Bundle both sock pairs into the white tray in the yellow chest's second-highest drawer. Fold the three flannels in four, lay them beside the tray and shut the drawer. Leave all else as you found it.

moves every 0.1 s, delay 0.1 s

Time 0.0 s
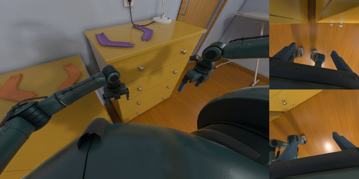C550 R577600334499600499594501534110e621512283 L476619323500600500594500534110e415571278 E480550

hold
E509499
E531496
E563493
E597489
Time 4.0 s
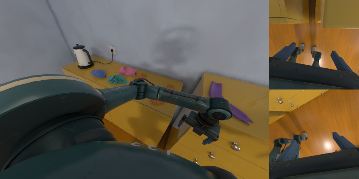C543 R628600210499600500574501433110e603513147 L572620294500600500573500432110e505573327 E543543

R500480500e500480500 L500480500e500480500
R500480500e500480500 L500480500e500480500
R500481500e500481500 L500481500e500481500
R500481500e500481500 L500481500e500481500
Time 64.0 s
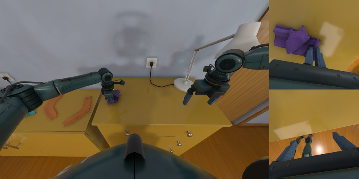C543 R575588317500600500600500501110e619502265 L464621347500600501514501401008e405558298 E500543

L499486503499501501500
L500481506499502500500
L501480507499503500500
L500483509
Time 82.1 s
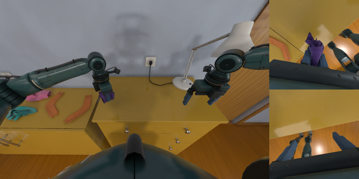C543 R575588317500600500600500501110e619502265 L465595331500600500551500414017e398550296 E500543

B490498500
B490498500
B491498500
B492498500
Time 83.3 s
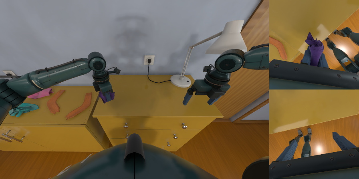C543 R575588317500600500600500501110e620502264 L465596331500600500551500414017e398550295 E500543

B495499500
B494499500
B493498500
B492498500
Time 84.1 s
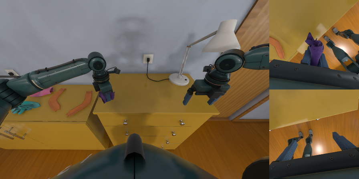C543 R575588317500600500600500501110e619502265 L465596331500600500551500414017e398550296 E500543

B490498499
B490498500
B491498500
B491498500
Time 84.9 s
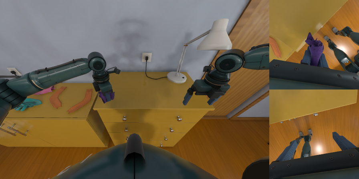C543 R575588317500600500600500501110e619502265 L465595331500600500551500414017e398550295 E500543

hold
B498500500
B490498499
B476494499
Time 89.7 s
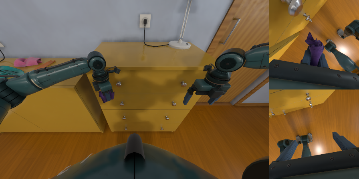C543 R575587317500600500600500501110e619502264 L465595331500600500551500414017e398550295 E500543

hold
hold
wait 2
R501500500
R504501501501500500500
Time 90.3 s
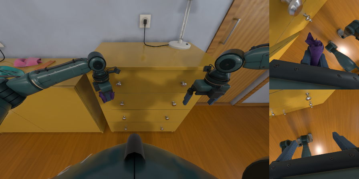C543 R575588317500600500600500501110e619502265 L465595331500600500551500414017e398550295 E500543

R508503503503500500500
R513505505504501500500
R517506506506501500500e513515488
R521508507507501500500e517521484
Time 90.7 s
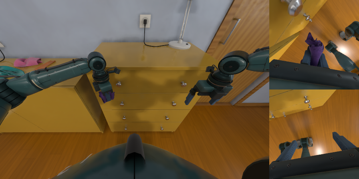C543 R581590319500600506600500500110e623506261 L465595331500600500551500414017e398550295 E500543

R524511507508501500500e518524482
R526513507509501499500e517527480
R527516507510501499500e517532478
R526518507511501500500e516537476
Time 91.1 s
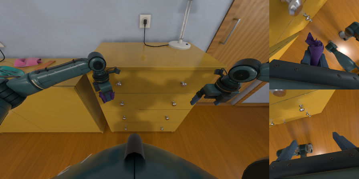C543 R590594322500599517600500499110e629514255 L465595331500600500551500414017e398550295 E500543

R524521506511502500500e514542476
R520524505511501499500
R517526505512501499500
R511526506512500499500
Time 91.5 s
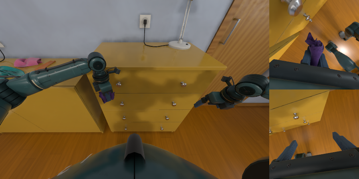C543 R599604325501594533600500497110e635532245 L465596331500600500551500414017e398550295 E500543

R505527506512500499500e498552480
R499527507512500499500e494555481
R493526508512500499500e489556484
R488523509511499499500e485553487
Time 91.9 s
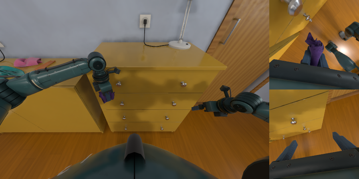C543 R600615328501587549600500497110e635554236 L464595331500600500551500414017e398550295 E500543

R482520510511499500500e481551489
R478517510511499500500e479547492
R475513510511499499500e477543494
R475508511510499499500e476539496
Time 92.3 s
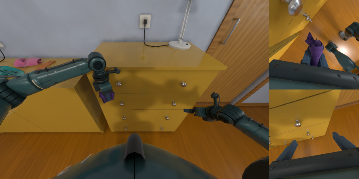C543 R592623332500578562600500499110e627575231 L465595331500600500551500414017e398550295 E500543

R474505511509498500500e476534498
R476503510508498500500e478528499
R478501508507499500500e480523499
R481500508507500500500e482519500
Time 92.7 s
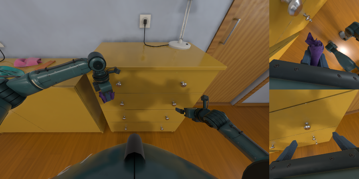C543 R581625336499569572600500501110e617590230 L465595331500600500551500414017e398550295 E500543

R485499506505500500500e486514500
R490499504503500500500e490510500
R494499502
hold
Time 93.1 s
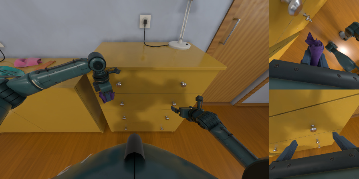C543 R576624338499565576600500501110e611597230 L465596331500600500551500414017e398550295 E500543

hold
R500502501501500500483
R500507507
R499514514500499500468
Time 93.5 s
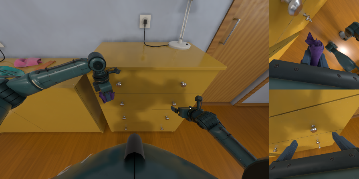C543 R575625339499564577600500501104e610598231 L465596331500600500551500414017e398550295 E500543

R499516519
R499517519500500500470
R499516518
R499515516
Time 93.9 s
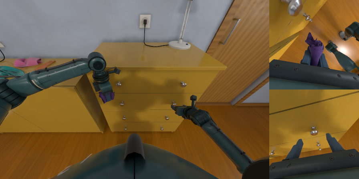C543 R575632347499564577600500502068e607601236 L465596331500600500551500414017e398550295 E500543

R500513514
R500511513
R500510512
R500510511
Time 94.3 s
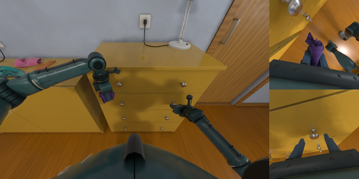C543 R575638354499564577600500502060e603603241 L465596331500600500551500414017e398550295 E500543

R500509511
R500508509
R500504506
hold
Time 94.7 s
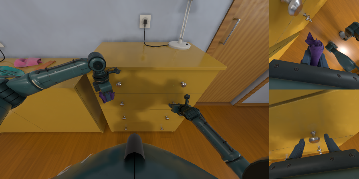C543 R575641357499564577600500502060e601604244 L465596331500600500551500414017e398550295 E500543

hold
hold
R500501500499500500460
R500501500499500500460
R500500500500500500460
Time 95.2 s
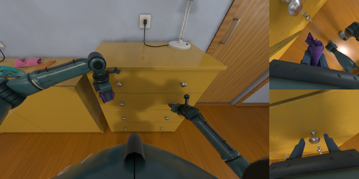C543 R574641358499565576600500502055e601604245 L465596331500600500551500414017e398550295 E500543

R500499500501500500460
R500499500500500500460
R499500500500500501466
hold
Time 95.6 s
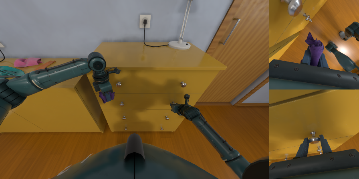C543 R575641358499564577600500502034e601604245 L465596331500600500551500414017e398550295 E500543

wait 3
R499500499
R499500496
R498500492
R498500488
R498500483
R498499478
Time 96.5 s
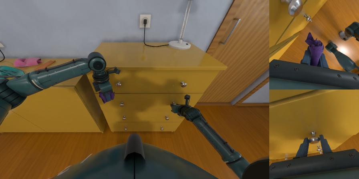C543 R575641356499564577600500502034e601604243 L464596331500600500551500414017e398550295 E500543

R498499474
R498500473
R498500473
R498500473
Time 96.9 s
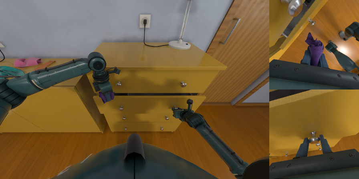C543 R575641346499564577600500502034e603603234 L465596331500600500551500414017e398550295 E500543

R498500473
R498500473
R498500472
R498500472
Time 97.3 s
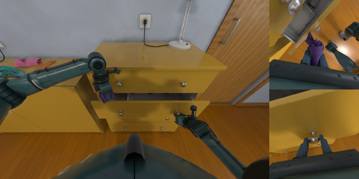C543 R575641335499564577600500501034e605601224 L465596331500600500551500414017e398550295 E500543

R498500473
R498500473
R498500472
R498500472
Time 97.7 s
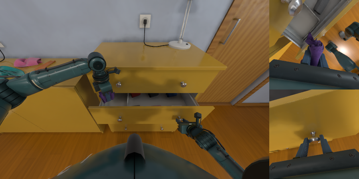C543 R575641324499564577600500501034e605598213 L465596331500600500551500414017e398550295 E500543

R498500473
R498500475
R498500478499499500500
R498500482
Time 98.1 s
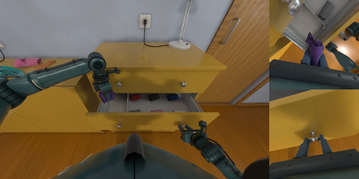C543 R575641313499564577600500501034e604594202 L464596331500600500551500414017e398550295 E500543

R498500486
R498500488
R498500491
hold
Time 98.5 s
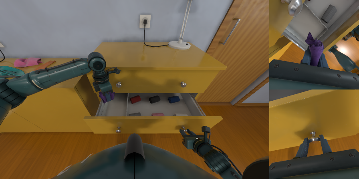C543 R575641307499564577600500501034e603591196 L464596331500600500551500414017e398550295 E500543

hold
hold
Re508496504
Re519490511
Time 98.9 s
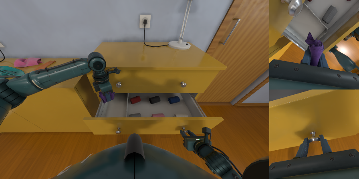C543 R576641306499564577600500501034e604590196 L465596331500600500551500414017e398550295 E500543

R498500499e527485517
Re530483520
Re529482523
Re528481525
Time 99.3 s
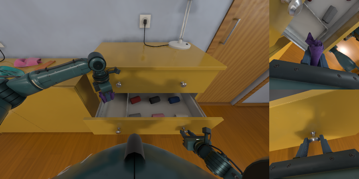C543 R576641306499564577600500501034e612585201 L464595331500600500551500414017e398550295 E500543

R498499500e527480527
Re525480528
Re523480529
Re520481530
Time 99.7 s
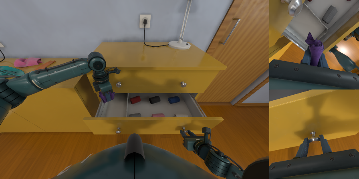C543 R575641306500564577600500501034e622578211 L464595331500600500551500414017e398550295 E500543

Re517481530
Re514482529
Re511484527
R498499499e508488518
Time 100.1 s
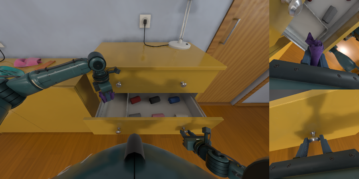C543 R576641306500564576600500501034e629570225 L465595331500600500551500414017e398550295 E500543

R498499496e504492508
R498499494e502494502
R498499492e502493500
R498499492e502494500
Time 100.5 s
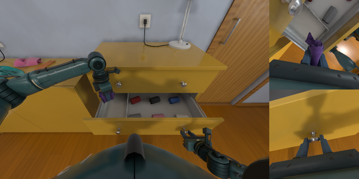C543 R576641305500564576600500501034e630568226 L465595331500600500551500414017e398550295 E500543

R498499492500499501500e502495498
R498499492e502495498
R498499493e502494500
R498499493
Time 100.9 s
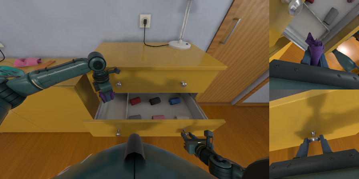C543 R576641302500564577600500501034e631567226 L465595331500600500551500414017e398550295 E500543

R498499493
R498499492
R498499492
R498499492
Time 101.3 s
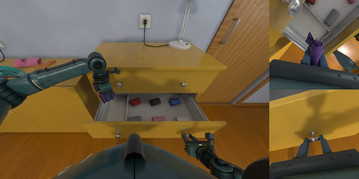C543 R576641300500564577600500501034e631566226 L465596331500600500551500414017e398550295 E500543

R498499492
R498499492
R499499492
R499499493
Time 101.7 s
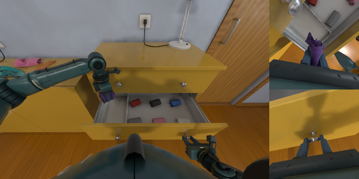C543 R576641297499564577600500501034e631565225 L465596331500600500551500414017e398550295 E500543

R499499493
R499499492500499500500
R499499492
R499499492
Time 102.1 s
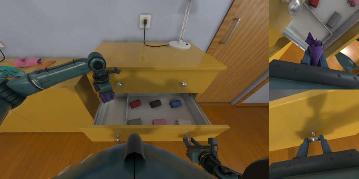C543 R576641295499564577600500501034e632564225 L465596331500600500551500414017e398550295 E500543

R499499493
R499499492
R499499492
R499499492
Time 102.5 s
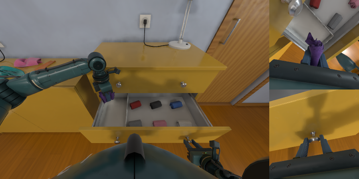C543 R576641292499564577600500501034e632563224 L465596331500600500551500414017e398550295 E500543

R499499493
R499499493
R499499492
R499499491
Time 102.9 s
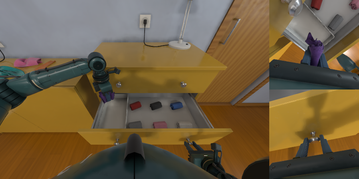C543 R576641290499564577600500501034e632562224 L465596331500600500551500414017e398550295 E500543

R499499492
R499499492
R499499492
R499499492
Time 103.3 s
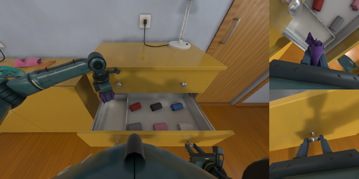C543 R576641287499564577600500501034e632561223 L465596331500600500551500414017e398550295 E500543

R499499493
R499499493
R499499492
R499499491e502496505
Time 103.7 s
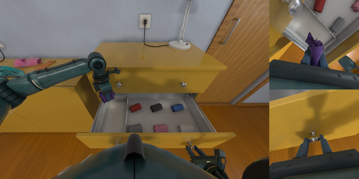C543 R576641285499564577600500501034e633560223 L465596331500600500551500414017e398550295 E500543

R499499492
R499499493
R499499493
R499499492
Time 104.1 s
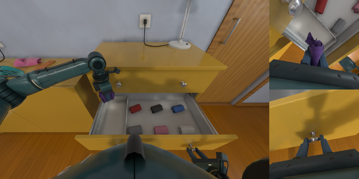C543 R576641282499564577600500501034e633559224 L464595331500600500551500414017e398550295 E500543

R499499492
R499499492
R500499492
R500499492
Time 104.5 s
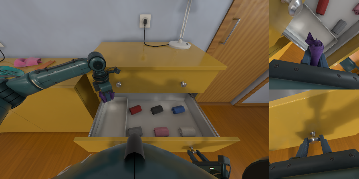C543 R576641280499564577600500501034e633558224 L465595331500600500551500414017e398550295 E500543

R500499492
R499499493
hold
hold
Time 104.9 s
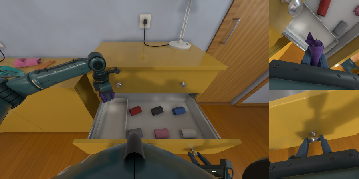C543 R576641277499564577600500501034e633558223 L465595331500600500551500414017e398550295 E500543

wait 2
L500507500502493500500
R500499499500499500519 L499513501503487499500
L498516501504484499497
R500500499499499500540 L499515502504484499500
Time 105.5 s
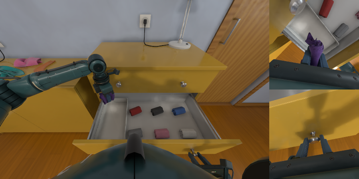C543 R576641277499564577600500501038e633557223 L464598331500600502559501419017e398552294 E500543

R500501499499500500532 L500516502504484499500
R500500500500500500500 L499517502504484499500
R500500499 L499518502504484499500
R500500499 L499519504505485498497
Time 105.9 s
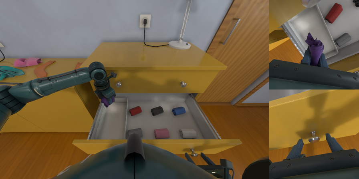C543 R576640277499564577600500502074e634557224 L464605332501600508576505435017e397555293 E500543

R500500499 L499520505505485497500
R500499498 L499521504505485497500
L499521505505485498500
R500499498 L500521505505485498500
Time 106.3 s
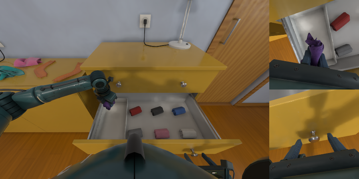C543 R576640276499564577600500502079e634557224 L464614334501599515589506454017e396560290 E500543

L500521505505485497497
R500500498 L499521504506485497500
L499521505506485497500
R500500499 L499522505505486497500e503510497
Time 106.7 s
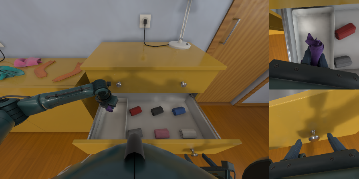C543 R576640276499564577600500502079e634556224 L463623336501597523597505475017e396566288 E500543

L499523506504490498500
R500500499 L500524506503493499500
L500525506502495499500
L499526507502496498500
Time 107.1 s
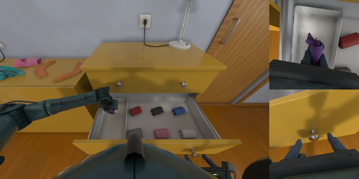C543 R576640275499564577600500502079e634556224 L463633338500596529600503491017e397570287 E500543

L499526507503496498497
L500526507503495499500
L500525507503495499500
L500524507502496498500
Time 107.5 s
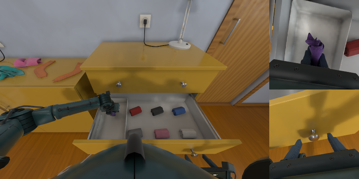C543 R576640275499564577600500502079e634556224 L463644341499595532600501498016e400576286 E500543

L499516504501497499500
hold
hold
hold
